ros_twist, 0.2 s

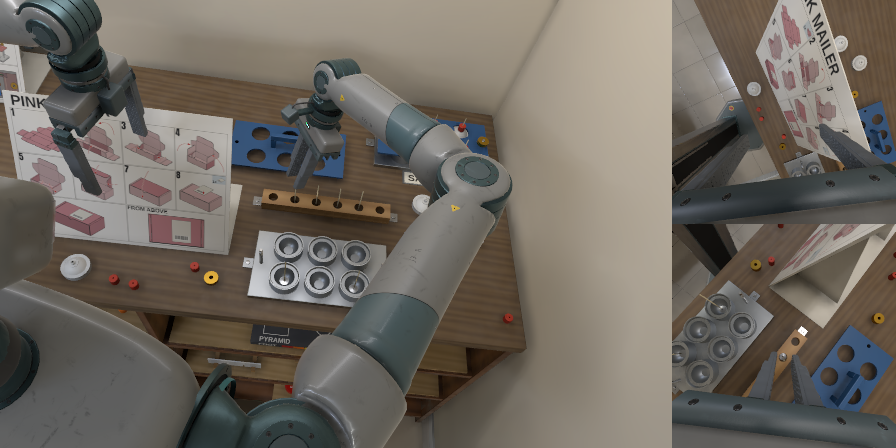R 650 -45 111, -19 18 -97, 70 71 0, 26. L 435 201 290, -1 0 -100, 100 0 -1, 128. Base. Camera 25 -244 950, 54 8 -84, 32 -94 12

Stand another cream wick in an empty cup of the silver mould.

right_twist: {linear: {x: 0.003, y: -0.003, z: -0.012}, angular: {x: 0.00, y: 0.00, z: 0.00}}
right_gripper: {position: 0.026}
left_twist: {linear: {x: 0.000, y: 0.000, z: 0.000}, angular: {x: 0.00, y: 0.00, z: 0.00}}
left_gripper: {position: 0.128}
cmd_vel: {linear: {x: 0.000, y: 0.000}, angular: {z: 0.00}}
